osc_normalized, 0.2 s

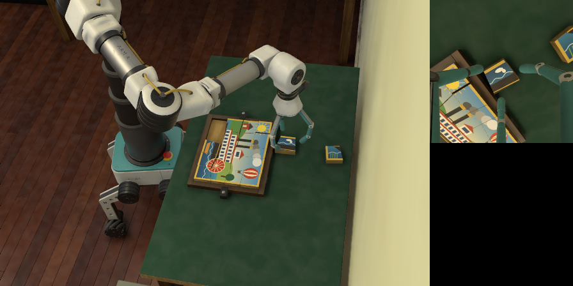R 561 -347 44, 0 0 -100, 27 -96 0, 73, tips 0 -43 199, 37 21 199, -37 21 199. Base. Camera 470 -1375 1354, -8 62 -78, 99 0 -10

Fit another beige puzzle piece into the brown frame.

[0.005, 0.004, -0.060, 0.001, 0.001, 0.055, 0.16, 0.000, 0.000, 0.000, 0.000, 0.000, 0.000, 0.000, 0.000, 0.000, 0.000, 0.000, 0.000]
